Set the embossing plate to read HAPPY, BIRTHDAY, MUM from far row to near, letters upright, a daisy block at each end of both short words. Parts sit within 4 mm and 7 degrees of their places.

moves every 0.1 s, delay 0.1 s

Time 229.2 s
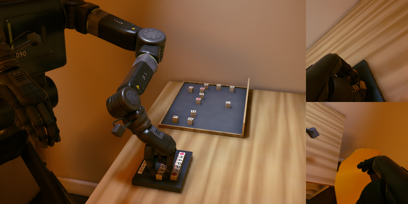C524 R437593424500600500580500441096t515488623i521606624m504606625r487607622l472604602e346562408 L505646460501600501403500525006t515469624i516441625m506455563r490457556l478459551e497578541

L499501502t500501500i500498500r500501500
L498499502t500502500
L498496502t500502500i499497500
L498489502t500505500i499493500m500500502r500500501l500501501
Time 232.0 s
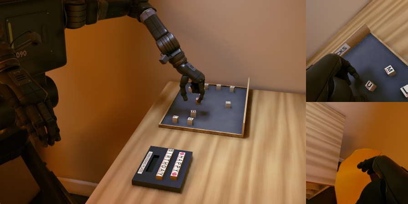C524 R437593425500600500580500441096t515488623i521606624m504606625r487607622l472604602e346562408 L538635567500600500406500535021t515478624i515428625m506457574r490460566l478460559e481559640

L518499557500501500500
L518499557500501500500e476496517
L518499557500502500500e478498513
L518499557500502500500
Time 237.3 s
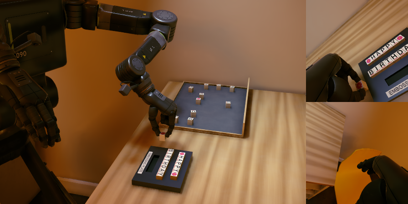C524 R437593424500600500580500441096t515488623i521606624m504606625r487607622l472604602e346562408 L507636497504600499404504529005t515468624i516441625m507455563r490457556l478458551e508571577

L487507474496499489500
L493504486497499493500
hold
L500499501
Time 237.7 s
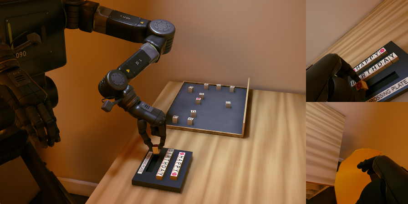C524 R437593424500600500580500441096t515488623i521606624m504606625r487607622l472604602e346562408 L502639485517598495405518527005t515468624i516441625m507455563r490457556l478458551e506576563

hold
hold
hold
hold
L500499502
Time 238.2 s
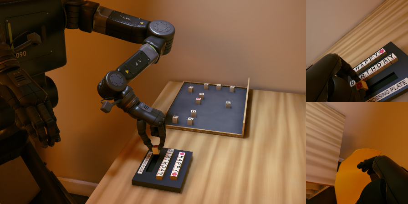C524 R437593424500600500580500441096t515488623i521606624m504606625r487607622l472604602e346562408 L502639485518598495405518527005t515468624i516441625m507455563r490457556l478458551e506576562

L500499503
hold
hold
hold
L500505502500499499500
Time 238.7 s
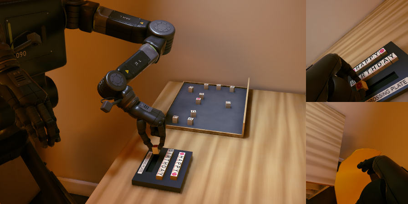C524 R437593424500600500580500441096t515488623i521606624m504606625r487607622l472604602e346562408 L502639486518598495405518527005t515468624i516441625m507455563r490457556l478458551e506576563

L500510503500498498500
L499512503
L499508503500499499500
L497505503
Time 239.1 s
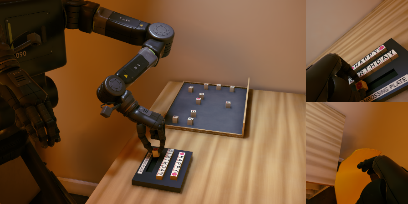C524 R437593424500600500580500441096t515488623i521606624m504606625r487607622l472604602e346562408 L502643486519598495405520525005t515468624i516441625m507455563r490457556l478458551e505578562

hold
L498501501501500503500
L501501501501500506500
L504502501502500510500
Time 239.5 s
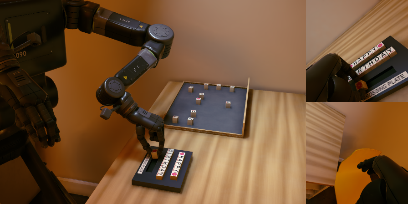C524 R437593424500600500580500441096t515488623i521606624m504606625r487607622l472604602e346562408 L501644487518598496405518525005t515468624i516440625m507455563r490457556l478458551e505579562

L505503501503500512500
L504503501503500511500e502494504
L503503501502500508500
L502501501501500504500
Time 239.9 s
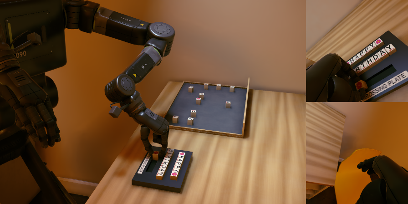C524 R437593424500600500580500441096t515488623i521606624m504606625r487607622l472604602e346562408 L502646487504600500403504525005t515468624i516440625m507455563r490457556l478458551e505578564

L501500501
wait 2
L500500501t501493498i501507498
L500501501t500499500i500500501
Lt500501500i500499500
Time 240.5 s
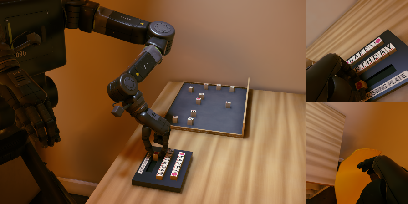C524 R436593424500600500580500441096t515488623i521606624m504606625r487607622l472604602e346562408 L502646487501600501403501525005t515468624i516440625m507455563r490457556l478458551e506577564

L499501501t500502500i500498500
L498499502t500502500i500497500
L498496502t500503500
L498489502t500510500i499490500m500501504r500502504l500502502
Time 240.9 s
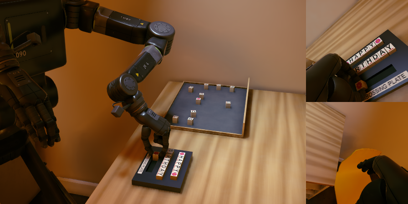C524 R436593424500600500580500441096t515488623i521606624m504606625r487607622l472604602e346562408 L502646487501600501403501525008t515470624i516438625m507455563r490457556l478458551e505577564

L499483502500501500500t500508500l501503503
L501479505500504500500t500505500m500502505r500502507l500501504
L504479509500509500500i500498500m499500506r500500504l500500503
L508481515500515500500m499500506r500500504l500500502
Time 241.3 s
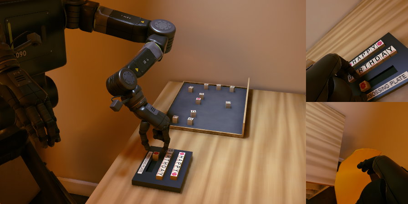C524 R437593424500600500580500441096t515488623i521606624m504606625r487607622l472604602e346562408 L502641487501600501404501527021t515478624i515428625m507457567r490459560l479461554e506575566

L511485519500519500500m500499505l500500502
L513491524500520501500m500500502r500500502e504483544
L514495526500521501500m500500502r500500502l501500502
L514498527500521500500l501500502
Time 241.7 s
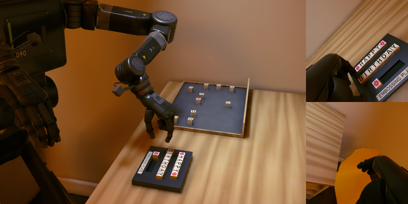C524 R437593424500600500580500441096t515488623i521606624m504606625r487607622l472604602e346562408 L506635494501600501412501548021t515478624i515428626m506457573r490459564l478460557e508569579

L514499528500521500500r500501501
L513499528500520501500r500501501l500500501
L514499527500520501500
L514499527499521500500
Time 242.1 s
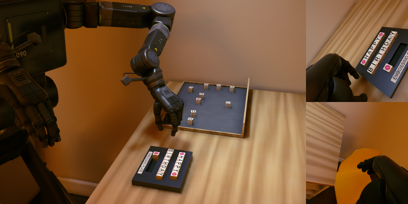C524 R437593424500600500580500441096t515488623i521606624m504606625r487607622l472604602e346562408 L511635504501600501429500570021t515478624i515428626m506457574r490460566l479460559e507565597

L514499527499521500500
L514500527500520500500e489488530
L515499527500521500500e490486524
L514499527500521501500
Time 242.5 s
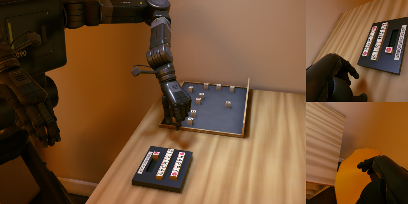C524 R437593424500600500580500441096t515488623i521606624m504606625r487607622l472604602e346562408 L517635514501600500451500587021t515478624i515428626m506457574r490460566l478461559e503561610

L514499527500521501500
L515499526500521500500
L515499526500521500500
L514499526500521500500
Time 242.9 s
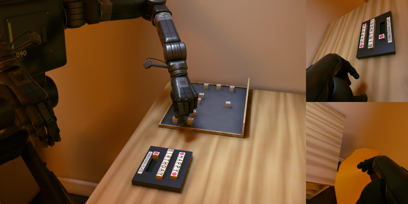C524 R437593424500600500580500441096t515488623i521606624m504606625r487607622l472604602e346562408 L522635525500600500477500597021t515478624i515428626m506457574r490460566l478461559e499558618

L514499526500521500500
L514499526500521500500
L513500526500521500500
L512505525500521500500
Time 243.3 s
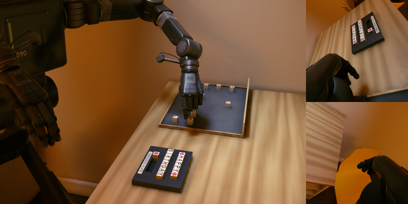C524 R437593424500600500580500441096t515488623i521606624m504606625r487607622l472604602e346562408 L528635535500600500504500600021t515478624i515428626m506457574r490460566l478461559e497559622

L511509522500521500500
L509510517500519500500
L507507512500516500500e506502490
L504504507
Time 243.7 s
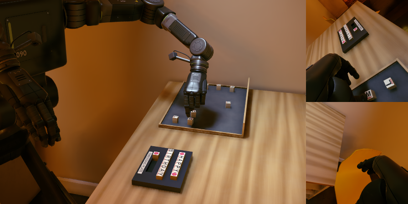C524 R437593425500600500580500441096t515488623i521606624m504606625r487607622l472604602e346562408 L533638543500600500531500595021t515478624i515428626m506457574r490460566l478461559e497562621

L501500502501504500500
hold
L499499500
hold
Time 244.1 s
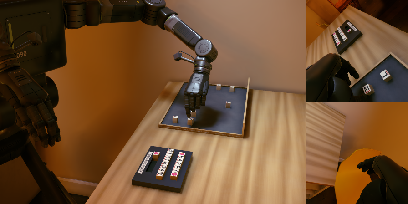C524 R437593424500600500580500441096t515488623i521606624m504606625r487607622l472604602e346562408 L534639545500600500539500592021t515478624i515428626m506457574r490460566l478461559e498562619

L499505501t500496500i500506500
L499513503
L499519504500499500500t500496500i500506500
L499518503t500496500i500506500
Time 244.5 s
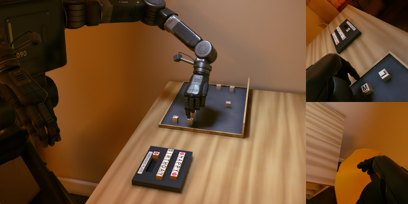C524 R437593424500600500580500441096t515488623i521606624m504606625r487607622l472604602e346562408 L534641546500600500538500592016t515475624i515432626m506457574r490460566l478461559e499563618

L499512501i500506500
Lt500496500i501506500
Lt500496500i501506500
Lt500496500i501506500
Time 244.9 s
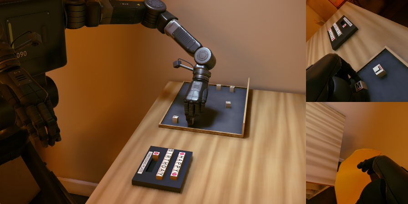C524 R437593425500600500580500441096t515488623i521606624m504606625r487607622l472604602e346562408 L534646546500600500538500593009t515472624i516439626m506457574r490460566l478461559e499565618

Lt500499500i500503499
Lt501493498i501508497m500500498r500500499l501500499
L500498500t501487496i502512495m500500497r500500497l501500497
L500494500t501485495i502513495m500500497
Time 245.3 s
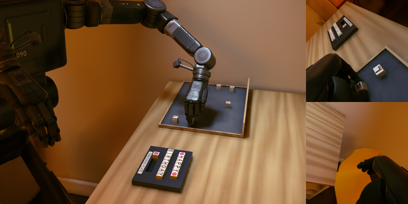C524 R437593424500600500580500441096t515488623i521606624m504606625r487607622l472604602e346562408 L534646546500600500538500593007t515471625i516442626m506457574r490460566l479461559e499565618

L498487497500498500500t501485496i502514495m500500497r500500497
L496480493500493500500m500500497r500500497l500500498
L493476488500488500500m500500497l501499498
L490476483500483500500m500500497r500500497l500499498
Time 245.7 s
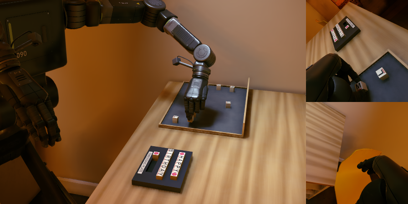C524 R437593424500600500580500441096t515488623i521606624m504606625r487607622l472604602e346562408 L533642545500600500534500594005t515469624i516442625m506456570r490460562l479461556e498563619

L488481478500480500500
L486489474500479500500m500500497r500499497l500500498e499490502
L485496472500479500500e503489496
L484498470500479500500m500500497r500499498l500499498e505492492
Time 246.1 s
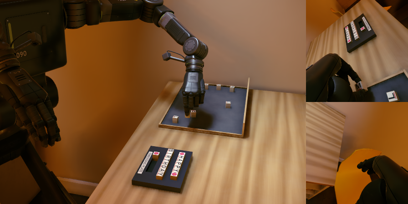C524 R437593425500600500580500441096t515488623i521606624m504606625r487607622l472604602e346562408 L529635538500600501510499599005t515469624i516442625m506456567r490460559l479460553e496560622

L484499470500479500500e507492489
L485498470499479500500m500499498r499499498e508492486
L484499470499479500500e510494481
L484499470500479500500e510499481
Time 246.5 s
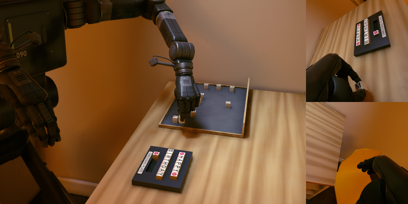C524 R437593424500600500580500441096t515488623i521606624m504606625r487607622l472604602e346562408 L523635526500600501483499599005t515469624i516442625m506456564r490459557l478459552e499557618

L484500470500478500500m500500499r500498499
L486499471500478500500
L486499471499478499500
L486498471499478499500
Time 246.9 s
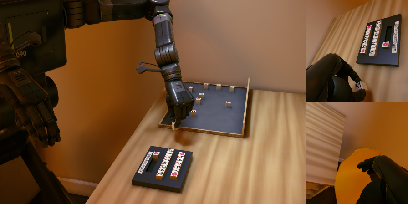C524 R437593424500600500580500441096t515488623i521606624m504606625r487607622l472604602e346562408 L517635515499600501456499590006t515469624i516442625m506455563r490457556l478459551e503558609

L485499471499478500500
L485499470500479500500
L485499470500479500500e509507455
L485499471500479500500
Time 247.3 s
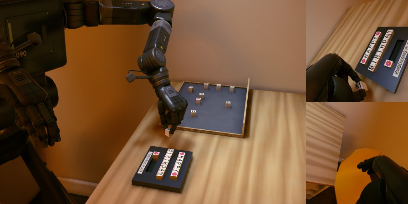C524 R437593424500600500580500441096t515488623i521606624m504606625r487607622l472604602e346562408 L512635503500600500432500574006t515469624i516442625m506455563r490457556l478459551e507562596

L485499471500479499500
L484502472499479498500
L484503473498480495500
L484505475497482491500e494514450
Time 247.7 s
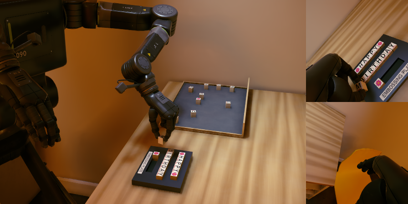C524 R437593424500600500580500441096t515488623i521606624m504606625r487607622l472604602e346562408 L506635492501600499415501552006t515469624i516442625m506455563r490457556l478459551e509566578

L486506478496484489500e492514454
L489508484495486488500
L493506491496490491500
L497503496
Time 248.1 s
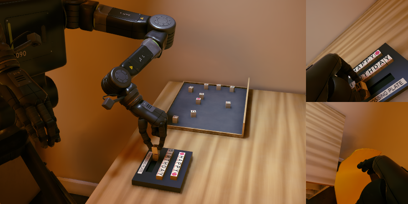C524 R437593424500600500580500441096t515488623i521606624m504606625r487607622l472604602e346562408 L501638482514599496406514531006t515469624i516442625m506455563r490457556l478459551e506572560

hold
hold
L499499502500500500500
hold
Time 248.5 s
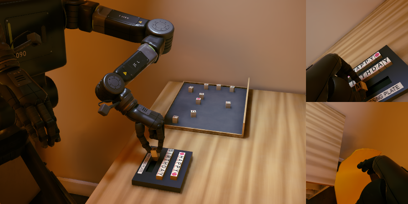C524 R437593424500600500580500441096t515488623i521606624m504606625r487607622l472604602e346562408 L501639481518598495406519527006t515469624i516442625m506455563r490457556l478459551e505574557

hold
L500504501499497500500
L499510501499495500500
L499512502
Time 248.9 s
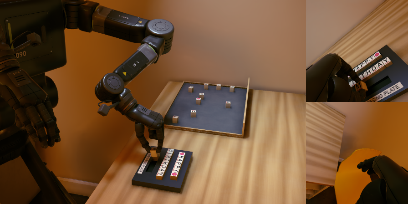C524 R437593424500600500580500441096t515488623i521606624m504606625r487607622l472604602e346562408 L501639481518598495405519526006t515469624i516442625m506455563r490457556l478459551e505574557

L498509502
L498504503
L497501503
L499500502500500503500
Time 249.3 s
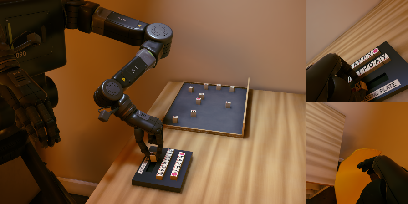C524 R437593424500600500580500441096t515488623i521606624m504606625r487607622l472604602e346562408 L500643481518598495404519523006t515469624i516442625m506455563r490457556l478459551e504577556

L501502501501500506500
L503503501503500510500
L504504501503500511500e503495505
L504503501503500511500
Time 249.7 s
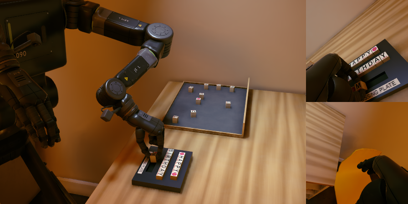C524 R437593424500600500580500441096t515488623i521606624m504606625r487607622l472604602e346562408 L500644482512599497403512523005t515469624i516441626m506455563r490457556l478459551e504577557

L503503501502500508500
L502501501501500505500
hold
hold
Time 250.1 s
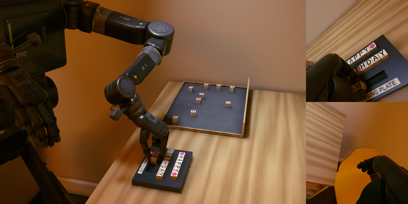C524 R437593424500600500580500441096t515488623i521606624m504606625r487607622l472604602e346562408 L501646482500600500403500523006t515469624i516442626m506455563r490457556l478459551e505576559

hold
Lt501493498i501507498
L500501502t500499500i500500501
Lt500501500i500499500
L499501502t500501500i500498500
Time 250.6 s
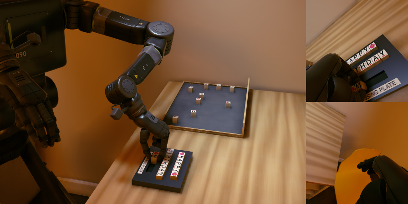C524 R436593424500600500580500441096t515488623i521606624m504606625r487607622l472604602e346562408 L501646482500600500403500523007t515470624i516441626m506455563r490457556l478459551e505576559

L498499502t500502499i500497499
L498496502t500502500i499497500
L498489502t500508500i499489500m500500503r500502504l500501502
L499483503i499488499m500501504r500501503l501503503
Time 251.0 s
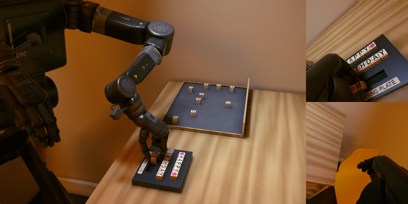C524 R437593424500600500580500441096t515488623i521606624m504606625r487607622l472604602e346562408 L501645482500600500403500523010t515472624i516438626m507455563r490457556l478459551e505576559

L502479508500504499500t500505500i500492499m500501508r500502507l501502505
L507480516500509499500t500501500i500497500r500500504
L513482527500515500500m500500506r500500504e510480542
L516484536500519500500m500500504r500500502l500500502
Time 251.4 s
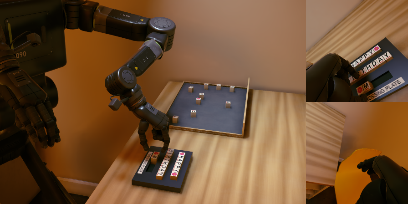C524 R437593424500600500580500441096t515488623i521606624m504606625r487607622l472604602e346562408 L501639484501600500404501528021t515479624i515428625m507457570r490459562l479461556e507572563

L519489544500521500500i500501500r500500502
L521495548500521500500r500500502l500500502
L523499550500521501500
L523499550500521501500r500501501e486487570
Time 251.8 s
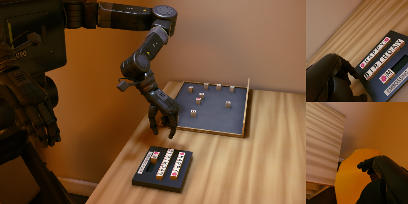C524 R437593424500600500581500441096t515488623i521606624m504606625r487607622l472604602e346562408 L509635500501600500415501552021t515478624i515428625m507457574r490459564l478461558e508566587

L523499551500521500500r500501501e481485566
L523499550500521500500
L523500550500521500500
L522500549500521501500
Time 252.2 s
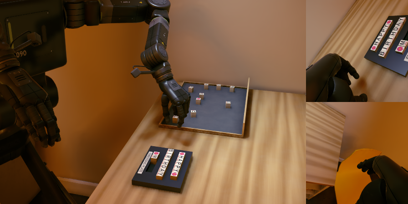C524 R437593424500600500580500441096t515488623i521606624m504606625r487607622l472604602e346562408 L518635519500600500433500574021t515478624i515428625m507457574r490460566l478461559e502561612

L522499548500520500500
L521499544500519500500
L521499543500519500500
L520500543500519500500
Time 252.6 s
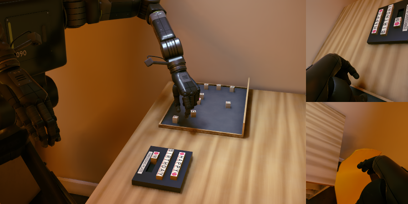C524 R437593425500600500580500441096t515488623i521606624m504606625r487607622l472604602e346562408 L526635537500600500454500589021t515478624i515428625m507457574r490460566l478461559e492558628

L520501542500519500500
L519507542500521500500
L517510537500521500500
L513510529500518500500
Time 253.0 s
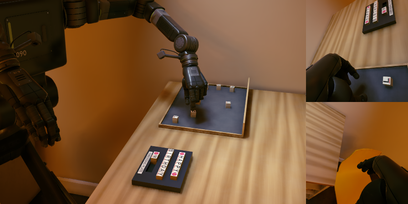C524 R437593425500600500580500441096t515488623i521606624m504606625r487607622l472604602e346562408 L534636554500600500478500598021t515478624i515428625m507457574r490460566l478461559e487559634

L509505518500513500500
L504502509500508500500
hold
hold
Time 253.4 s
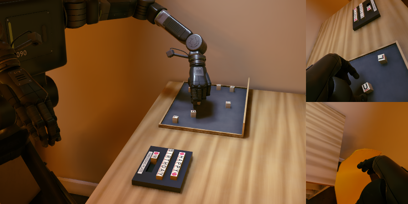C524 R437593425500600500580500441096t515488623i521606624m504606625r487607622l472604602e346562408 L538639563500600500496500600021t515478624i515428625m507457574r490460566l478461559e488560633

hold
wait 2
L499499498
hold
hold
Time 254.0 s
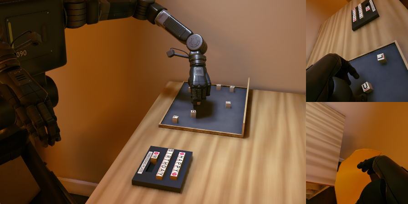C524 R437593425500600500580500441096t515488623i521606624m504606625r487607622l472604602e346562408 L538639563500600500497500600021t515478624i515428625m507457574r490460566l478461559e488560633

hold
L499509499t500498500i500503500
L499517499t500495500i500505500
L499520499i500505500
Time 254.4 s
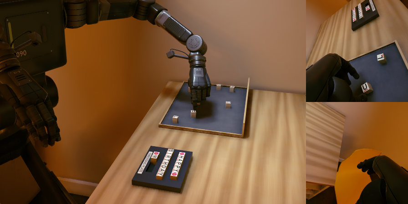C524 R437593425500600500580500441096t515488623i521606624m504606625r487607622l472604602e346562408 L538641562500600500497500600019t515477624i515429625m507457574r490460566l478461559e488560633

L500515499t500495500i500505500
L499508500t500496500i500505500
L499503500t500496500i500505500
Lt500496500i500506500
